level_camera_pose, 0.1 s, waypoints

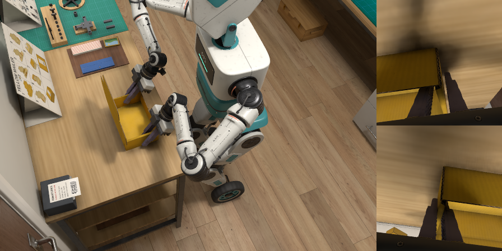R -220 1380 995, -57 78 -25, 40 0 -92, 9. L -127 1396 792, -54 80 -24, 40 0 -92, 24. Base. Camera 1424, 4 85 53, 100 -5 0
R445845499443578475540500408009 L468849448446580476540500408024 B500500500

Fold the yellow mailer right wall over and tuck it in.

R445848499445580476540500408007 L468849448446580476540500409024
